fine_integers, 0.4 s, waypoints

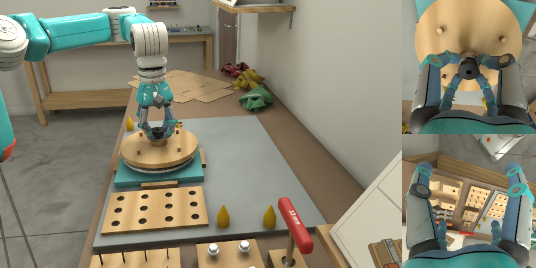R 404 -110 321, 0 0 -100, 0 100 0, 126, tips 0 -73 123, 72 0 123, 0 72 123, -72 0 123. L 362 382 101, 0 0 -100, -13 -99 0, 38, tips 0 26 123, 26 0 123, 0 -26 123, -26 0 123. Base. Camera 732 -188 425, -37 82 -45, 92 40 -2
40429,-11034,32106,6,-31405,-5,12610,0,-7255,12322,7236,0,12328,0,7237,12328,-7236,0,12328,36236,38233,10073,31347,-1978,-13,3777,0,2553,12270,2595,0,12271,0,-2564,12306,-2575,0,12299,0,0,0

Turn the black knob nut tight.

40450,-11038,32088,3,-31408,-2,12610,0,-7253,12323,7235,0,12329,0,7235,12329,-7235,0,12329,36171,38224,10095,29121,11766,-30,3879,0,2604,12270,2625,0,12267,0,-2576,12301,-2522,0,12291,0,1,3
